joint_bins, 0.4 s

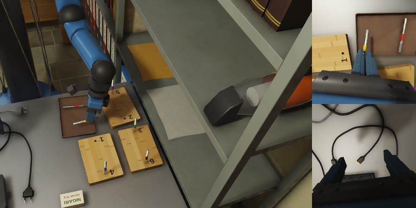R joints -6 21 85 0 -106 6, 558 -162 99, 0 0 -100, 0 100 0, 94. L joints 2 25 73 13 -98 68, 586 185 75, 1 -23 -97, -93 36 -9, 7. Torso joints 733. Camera 1306 -16 1035, -55 36 -76, 42 90 12

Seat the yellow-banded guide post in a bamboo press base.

128 128 128 128 128 128 255 120 113 167 81 130 111 0 128
